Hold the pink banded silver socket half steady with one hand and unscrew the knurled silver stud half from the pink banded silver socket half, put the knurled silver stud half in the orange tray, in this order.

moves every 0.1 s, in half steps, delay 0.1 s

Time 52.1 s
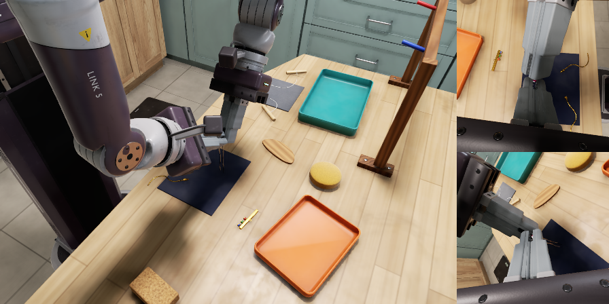C546 R495603354552557563537551422004e454502321 L499607356475581447419512557004e510491389

hold
hold
R486486487 L501500506505498497500
R482476471497502499500 L505500513510496494500
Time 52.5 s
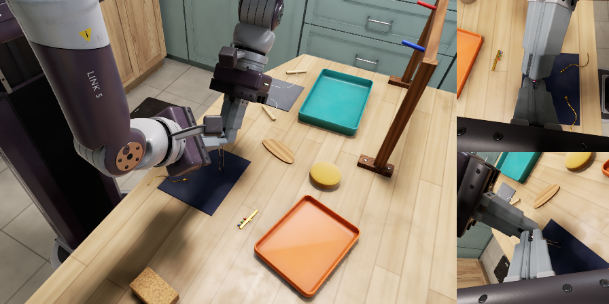C546 R495602352553557563537551422004e454500320 L499607356476582448418511557004e509490389

R507478455487508501500 L505500518517496493500
R541484442474512503500 L510502522523494492500
R560492443468516504500 L512504525525494491500
R567496448468518504500 L513504523524494489500
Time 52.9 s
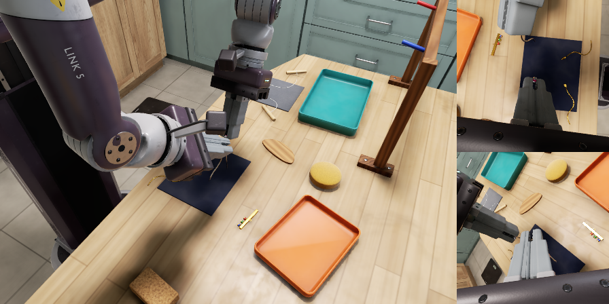C546 R502599341556567549529539413004e453493320 L502608361482590461417507555004e507486387

R571498451467518503500 L509506520522494490500
R571502451465518504500 L506512515525494491500
R571508451465518504500 L502520508525494491500e487508464
R571516451467518503500 L497528499524494489500e482518453
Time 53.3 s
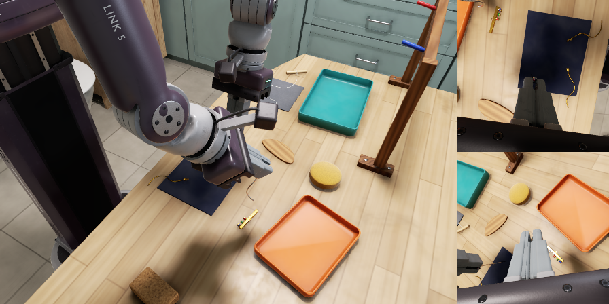C546 R518600330559577523517516403004e456492325 L504611364490597477414503552004e504486381

R568534453473516501500 L491538489522494490500e478530444
R559550458478514501500 L486546480522494490500
R541564468486508499500 L486550476520496491500
R527574478493504499500 L484550475518496492500
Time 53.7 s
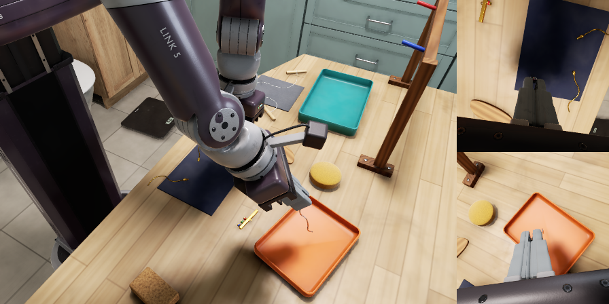C546 R531612321559581506509501400004e460506327 L501621360497600493413500548004e498494369

R521572484 L485546478512496493500
R514562488 L490538483507498496500
R509544492 L491528489
R507528496 L494520494
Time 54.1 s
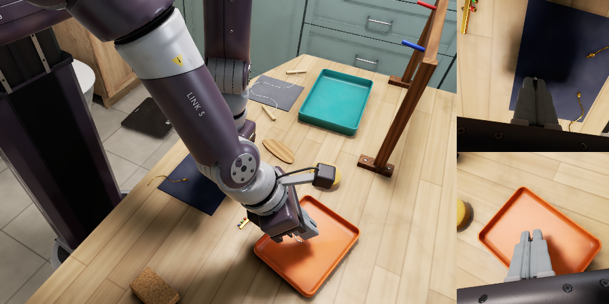C546 R535625319559581505508500400004e463521326 L499630356499600501412499547004e494503363

R502514499
hold
hold
hold
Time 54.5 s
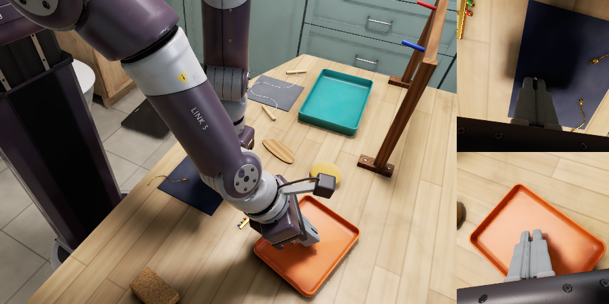C546 R535627318559580504508500400004e463523326 L499631356500600500412499547004e493504363

L498500501
hold
R498500501
R498502501
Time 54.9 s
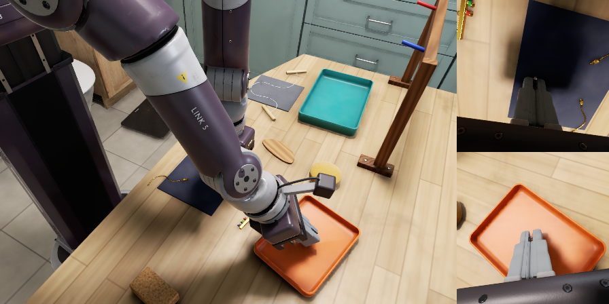C546 R535627318559581504508500400004e463523326 L499631356500600500412499547004e493505362

R498504501
R498506501
R497508502
R497508502
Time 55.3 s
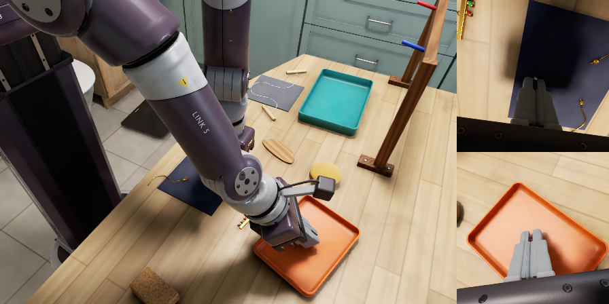C546 R535629318559580504508500400004e463525326 L499631356500600500412499547004e494505362

R497510502
R498510501
R498498501
hold
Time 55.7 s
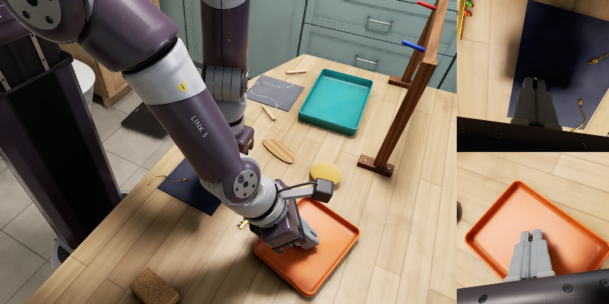C546 R535630318560580504508500400004e463527326 L499631356500600500412500547004e494505362

R498498501
hold
hold
hold
R498496501 L497496502
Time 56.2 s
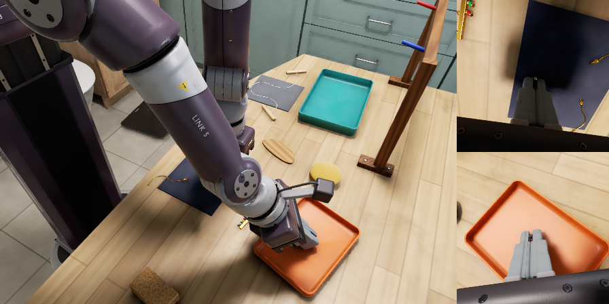C546 R535630318559580504508500400004e463526326 L499631356500600500412499547004e494505362

R498496501500500500514 L497494502500500500514
hold
hold
hold
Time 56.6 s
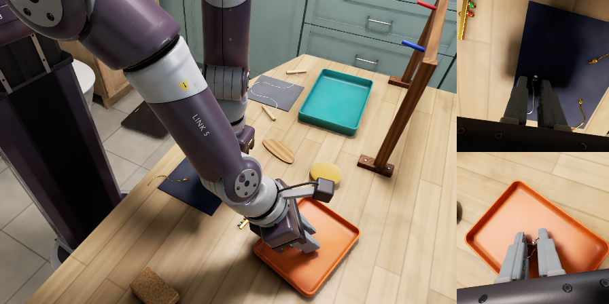C546 R535630318559581504508500400018e463526326 L499631356499600500412499547018e493504362

R497494502 L499494503
R496484500 L497474504
R494470501500500500507 L496452505497500499509
R494454501 L489438513488500502500
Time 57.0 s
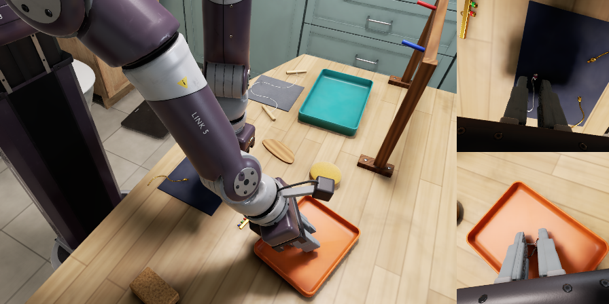C546 R535627318559581504508500400019e463522326 L499627356500600500412500547018e493498363

R489446501500500500509 L481434524475500505506
R483444503 L477442529468500504500
R478444506500500500513 L474454531466500505506
R472448507 L476460532464500506500
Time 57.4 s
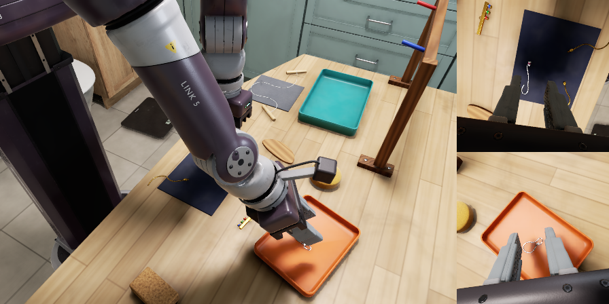C546 R533617318559580504507500400034e461513326 L497615359498599484412506546033e494489372

R468452504500500500509 L477462529465500508504
R470458503 L480466525469500506500
R472466504501498502504 L481472520475500505500
R480474505 L486478515481500504500
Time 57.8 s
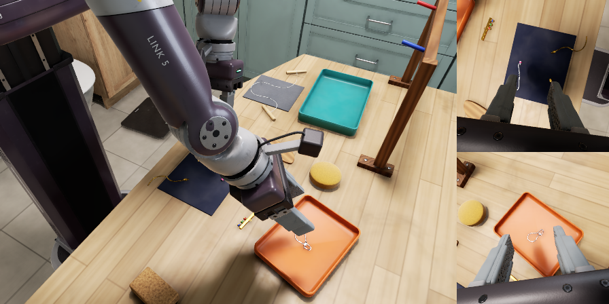C546 R526606319560580504507499400060e456500327 L492606366495591458411515544043e501484388

R486482503 L490486510486500503500
R491492500500500500500 L493492504
Le522506494
Le522506490
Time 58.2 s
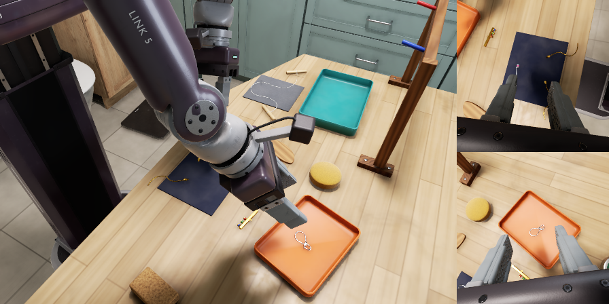C546 R524603319560580505508500400060e455497327 L490603368493587451411517542043e504485391

L498500501
hold
hold
hold
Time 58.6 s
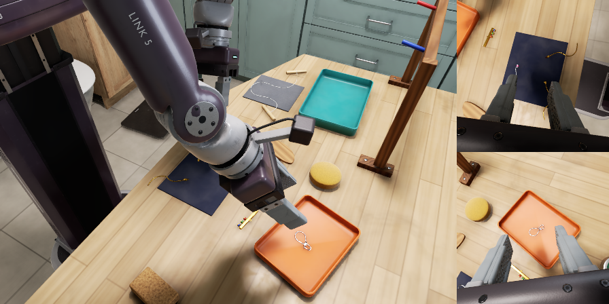C546 R524603319559580505508500400060e455497327 L490604368493587451411517542043e505485390

hold
R498498501
hold
hold
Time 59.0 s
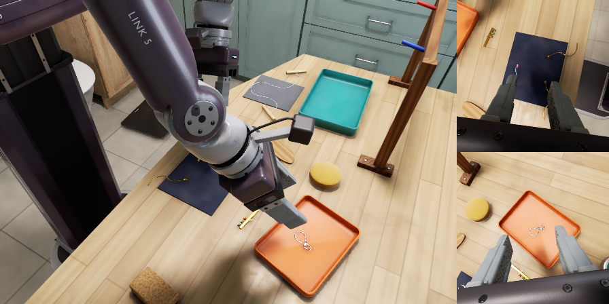C546 R524603319559580505508500400060e455497327 L490604368493587451411517542043e505485390

hold
hold
hold
hold
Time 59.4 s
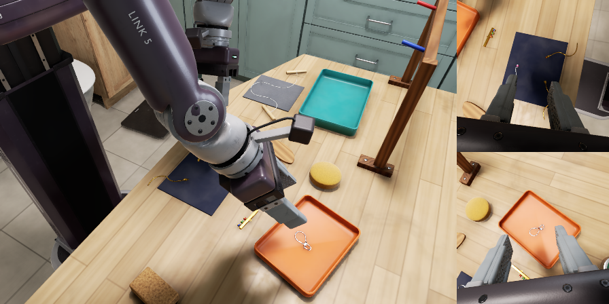C546 R524603319559580505508500400060e455497327 L490603368493587451411517542043e505485390

done
